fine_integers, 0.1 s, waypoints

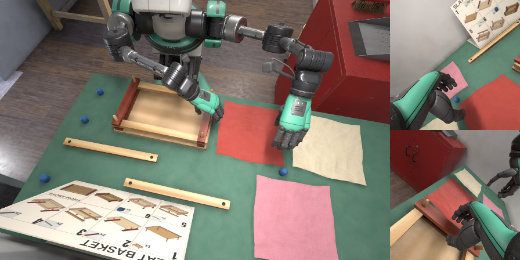R 594 205 884, -2 0 -100, -1 100 0, 39, tips 15 19 124, 21 74 126, 4 74 125, -13 75 121, -28 77 109. L 697 422 961, 0 0 -100, -99 14 0, 59, tips 15 -10 124, 21 -84 126, 4 -84 125, -13 -85 122, -28 -87 109. Base. Camera 1012 198 1511, -48 -4 -88, -10 99 1
59385,20486,88359,175,-31222,60,3926,1486,1943,12422,2119,7378,12571,366,7361,12487,-1276,7470,12132,-2752,7652,10948,69696,42167,96110,-20592,23722,60,5943,1501,-970,12433,2127,-8400,12563,420,-8426,12533,-1259,-8464,12154,-2784,-8737,10924,0,0,0

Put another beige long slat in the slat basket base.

59435,20498,91526,158,-31225,68,3916,1507,1868,12421,2116,7372,12570,371,7296,12487,-1273,7477,12128,-2747,7672,10947,69786,42237,96046,-20592,23721,59,5918,1462,-982,12430,2124,-8420,12563,423,-8445,12536,-1256,-8484,12155,-2773,-8735,10925,-1,0,0
